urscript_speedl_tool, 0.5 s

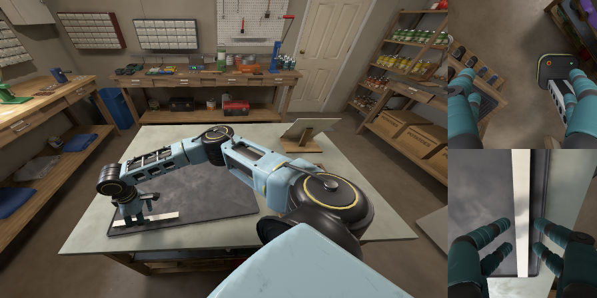R -298 556 247, 0 100 0, 15 0 -99, 28, tips 19 -22 131, 19 22 131, -19 22 131, -19 -22 131. L -527 310 -154, 0 100 0, 68 0 73, 112, tips 19 66 131, 19 -66 131, -19 -66 131, -19 66 131. Base. Head -47 42. Camera 612, 0 67 74, 100 0 0

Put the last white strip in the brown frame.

speedl(in_tool([0.000, 0.000, 0.000, 0.00, 0.00, 0.00]), a=5) # right
rq_move(191) # right
set_thumb([0.000, 0.000, 0.000]) # right
set_index([0.000, 0.000, 0.000]) # right
set_middle([0.000, 0.000, 0.000]) # right
set_ring([0.000, 0.000, 0.000]) # right
speedl(in_tool([0.000, 0.001, 0.000, 0.00, 0.00, 0.00]), a=5) # left
rq_move(0) # left
set_thumb([0.000, 0.000, 0.000]) # left
set_index([0.000, 0.000, 0.000]) # left
set_middle([0.000, 0.000, 0.000]) # left
set_ring([0.000, 0.000, 0.000]) # left
set_base([0.000, 0.000, 0.000])
set_head([0.00, 0.00])
